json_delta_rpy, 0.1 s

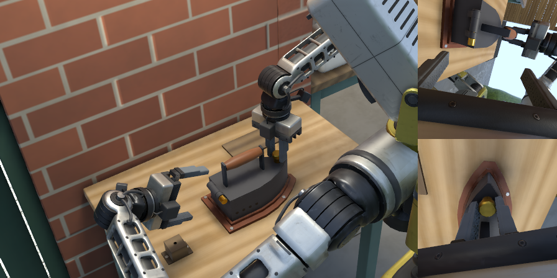R 393 -10 108, 0 0 -100, -99 -13 0, 25. L 388 249 159, 0 -90 -43, -8 -43 90, 110. Base. Camera -354 738 1015, 63 -46 -62, -65 -76 -9

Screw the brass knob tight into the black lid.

{"right": {"rotation": {"roll": 0.0, "pitch": 0.0, "yaw": 12.5}, "grip": 0.36}}
